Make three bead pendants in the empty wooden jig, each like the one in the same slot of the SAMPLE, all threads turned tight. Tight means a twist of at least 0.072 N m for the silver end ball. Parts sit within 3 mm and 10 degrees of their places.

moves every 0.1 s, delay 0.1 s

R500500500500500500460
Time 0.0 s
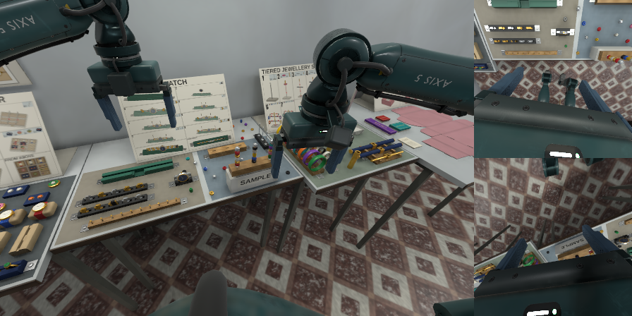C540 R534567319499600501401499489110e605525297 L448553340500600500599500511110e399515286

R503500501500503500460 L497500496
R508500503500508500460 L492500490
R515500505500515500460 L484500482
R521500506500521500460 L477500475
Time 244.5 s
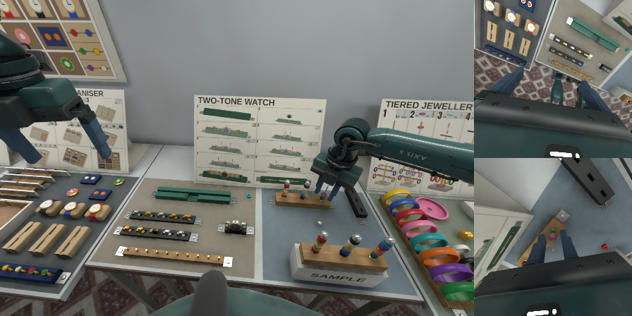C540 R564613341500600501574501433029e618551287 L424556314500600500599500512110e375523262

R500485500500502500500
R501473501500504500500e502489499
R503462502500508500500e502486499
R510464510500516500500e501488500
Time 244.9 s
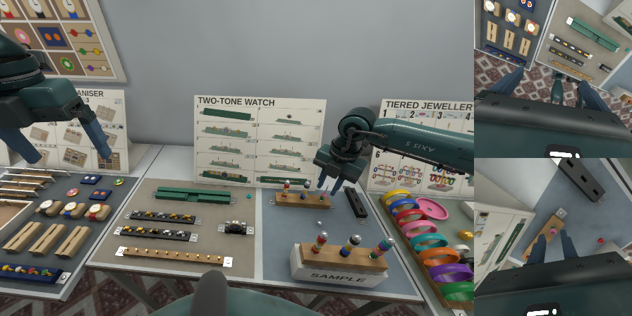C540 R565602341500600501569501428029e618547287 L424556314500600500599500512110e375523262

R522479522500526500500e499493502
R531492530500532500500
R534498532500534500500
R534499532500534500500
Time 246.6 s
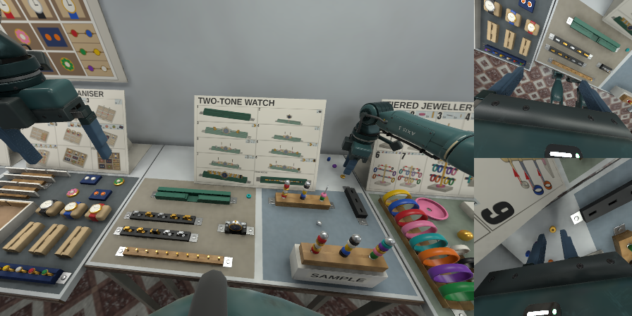C540 R596615371500600501462501408029e609552297 L424556314500600500599500512110e375524262

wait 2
R500509500
R500518500
R500521500
R500517501
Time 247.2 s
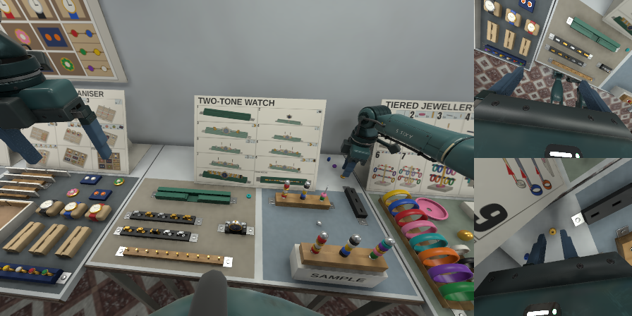C539 R597618374500600501461501408029e608552300 L425554318500600500599500512110e375521266

R500510500
hold
hold
hold
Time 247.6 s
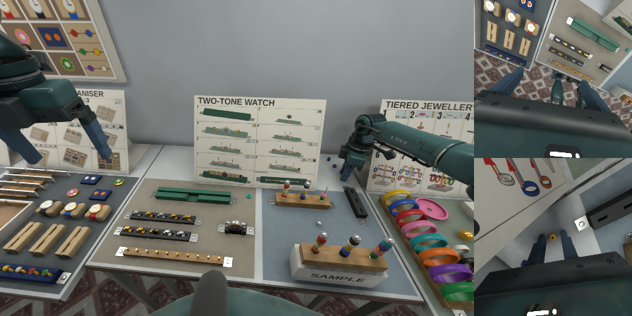C540 R596624371500600501462501408029e607556297 L424556314500600500599500512110e375524262

R500500501500500500482
hold
hold
hold
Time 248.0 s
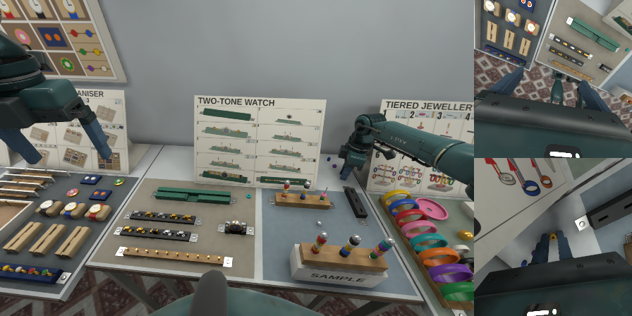C540 R596624371500600501462501408016e607556297 L424556314500600500599500512110e375524262

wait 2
R500498500500500500495
R500491499
R500481499
R499468499500499500500
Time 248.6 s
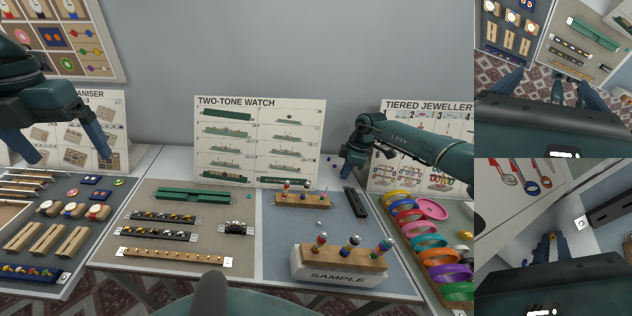C540 R596621371500600501462501408015e608554297 L424556314500600500599500512110e375524262

R497459498500498500500
R489456491500497500500e510481492
R480459482500496500500e513483488
R473471473499495500500e513489487
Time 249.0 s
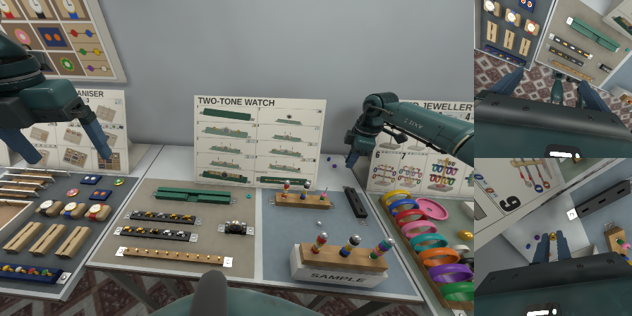C540 R593604368500600502465502406015e613547294 L424557314500600500599500512110e375524262

R466484467499494501500e513495485
R462494464499494501500e511497487
R461499463499494500500
R463501465499495500500
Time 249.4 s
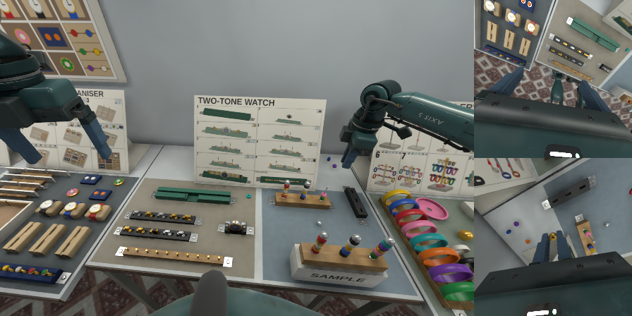C540 R578597354500600501473501404015e617545288 L424556314500600500599500512110e375524262

R467501469499496501500
R475501477
R483501484
R492501492
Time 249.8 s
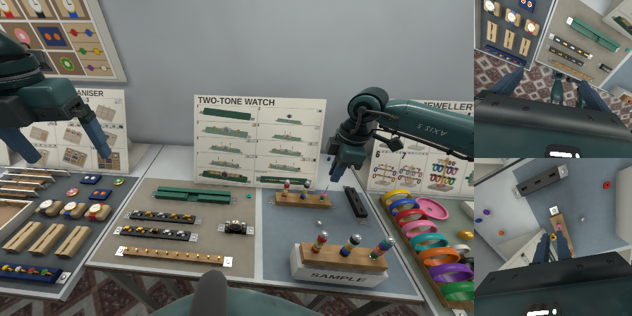C540 R566597342500600501478501402015e618545287 L424556314500600500599500512110e375523262

hold
R500500500
hold
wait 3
R499505500501500500500
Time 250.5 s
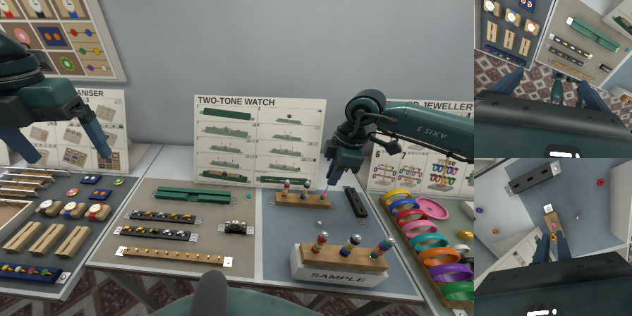C540 R564597341499600500478500402015e618545287 L424556314500600500599500512110e375523262

R499511500
R500512500
R500511500
R500514500
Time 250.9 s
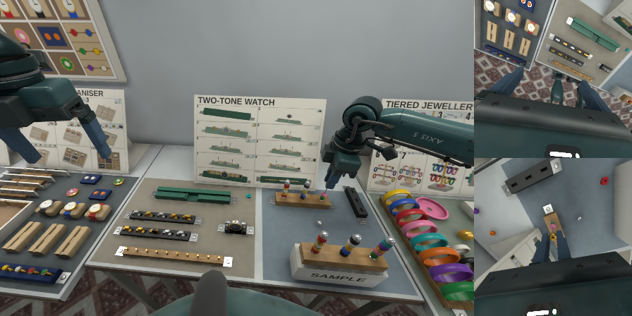C540 R564601341499600501478501402015e618547287 L424556314500600500599500512110e375523262

R500518500
R500517500
R501514500
R500508500
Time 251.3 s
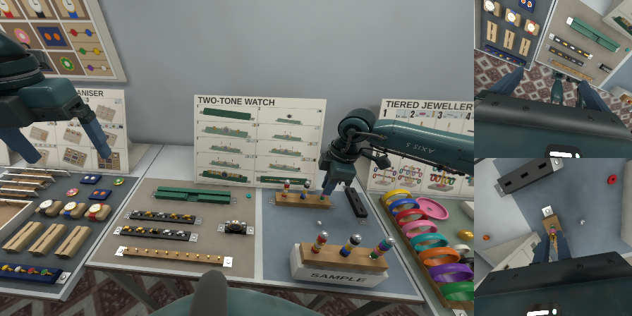C540 R564609341499600501478501402015e618549287 L424556314500600500599500512110e375523262

R500503500
hold
hold
R500500500500500500514
hold
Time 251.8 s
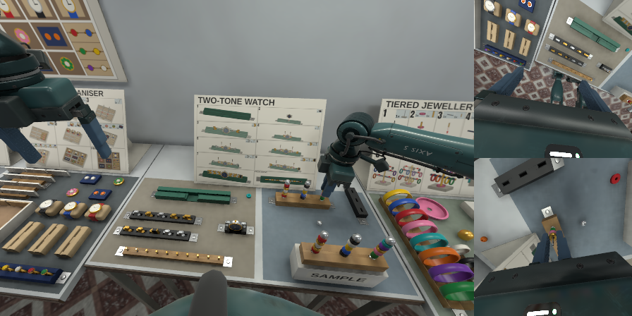C540 R564609341499600501478501402016e618549287 L424556314500600500599500512110e375523262

hold
hold
R500495500500499499500
R500486500500498499500
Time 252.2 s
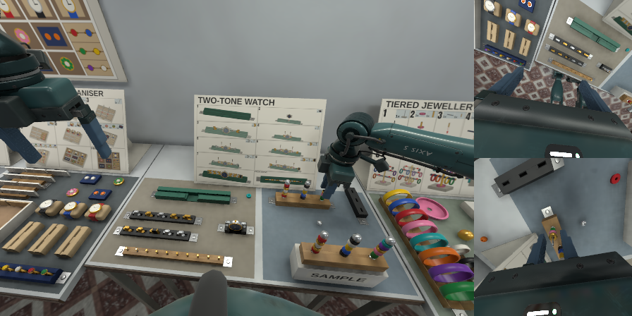C540 R564609341499600501478501402029e618549287 L424556314500600500599500512110e375523262

R502475503500495499500
R506467509499491497500
R513472518499484495500
R520485529500475492500
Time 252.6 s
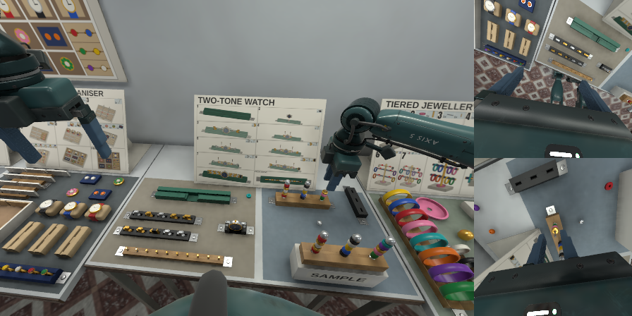C540 R566598343503600501489501401029e617546289 L424556314500600500599500512110e375523262

R525496536501470490500
R526500537502468490500e490495512
R525500536503468490500e493494508
R525500536504468490500
